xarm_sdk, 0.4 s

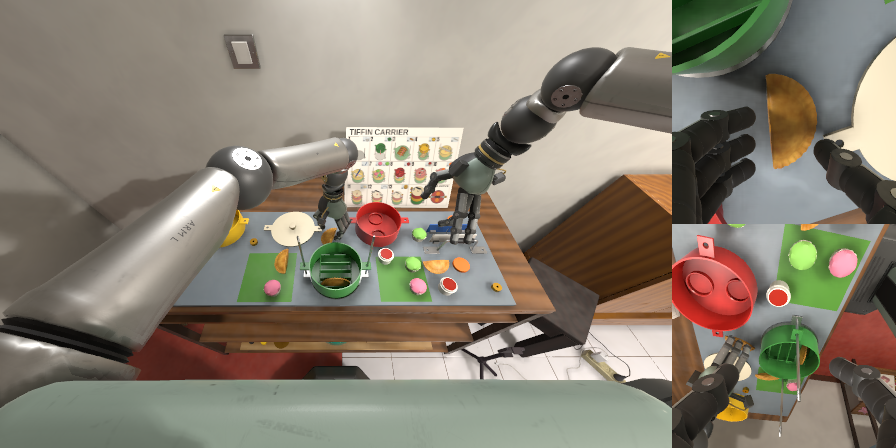R 505 -245 283, -3 38 -92, -97 -24 -7, 70, tips 0 -45 145, 23 102 129, 0 43 147, -23 103 129. L 609 15 54, -10 5 -99, 44 90 1, 45, tips 0 32 144, 23 -30 146, 0 -30 147, -23 -30 146. Base. Head 0 52. Camera 131 -3 699, 61 0 -79, 0 -100 0
right.set_servo_cartesian([505.3, -245.1, 282.7, -175.9, 22.1, -74.3])
right.set_gripper_position(471)
right.move_thumb(0.0, -44.7, 145.1)
right.move_index(23.0, 102.3, 129.0)
right.move_middle(0.0, 43.0, 146.7)
right.move_ring(-23.0, 102.5, 129.1)
left.set_servo_cartesian([609.1, 15.3, 54.2, 179.7, -6.5, 154.1])
left.set_gripper_position(302)
left.move_thumb(0.0, 32.5, 144.4)
left.move_index(23.0, -30.1, 146.2)
left.move_middle(0.0, -30.0, 146.5)
left.move_ring(-23.0, -29.5, 146.3)
base.move(0.0, 0.0, 0.0)
head.move(-0.1, 52.0)

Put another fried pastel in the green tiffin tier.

right.set_servo_cartesian([505.1, -245.3, 282.6, -175.9, 22.1, -74.3])
right.set_gripper_position(466)
right.move_thumb(0.0, -44.2, 145.1)
right.move_index(23.0, 102.1, 129.3)
right.move_middle(0.0, 42.6, 146.7)
left.set_servo_cartesian([608.7, 15.8, 80.7, 179.7, -6.6, 154.1])
left.set_gripper_position(300)
left.move_index(23.0, -29.9, 146.3)
left.move_middle(0.0, -29.5, 146.4)
left.move_ring(-23.0, -29.1, 146.1)
head.move(0.0, 52.0)
